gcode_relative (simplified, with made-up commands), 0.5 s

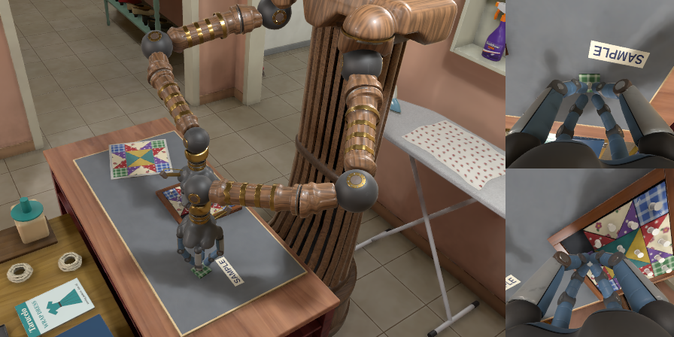R 558 75 929, 0 -1 -100, -95 -30 0, 5, tips 0 -12 179, 12 0 179, -1 13 179, -13 0 178. L 661 307 937, 0 0 -100, -85 52 0, 17, tips 0 19 179, 18 0 179, 0 -18 179, -18 1 179. Base. Camera 1103 1229 2078, -44 -66 -61, -86 51 6

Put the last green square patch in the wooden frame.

T1 G91 G1 X-3.0 Y-1.8 Z-7.1 A0.0 B0.0 C0.0 S0.0
T2 G91 G1 X-2.1 Y-0.8 Z-21.8 A0.0 B0.0 C0.0 S17.3
